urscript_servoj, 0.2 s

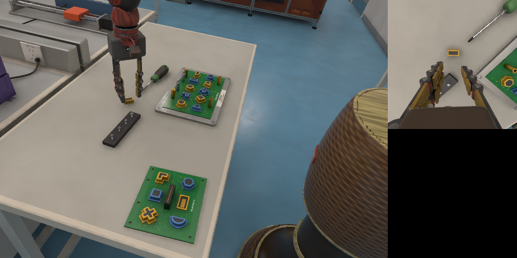R joints -7 49 20 60 0 50 44, 767 97 64, -1 0 -100, -60 -80 0, 40. Torso joints 261. Camera 335 660 531, 27 -71 -65, -90 -43 11
servoj([-0.1292, 0.8616, 0.3479, 1.0527, 0.0045, 0.8810, 0.7664])
rq_move(178)
set_torso([0.261])

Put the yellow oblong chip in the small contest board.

servoj([-0.0997, 0.9330, 0.3232, 0.9821, 0.0021, 0.8980, 0.7855])
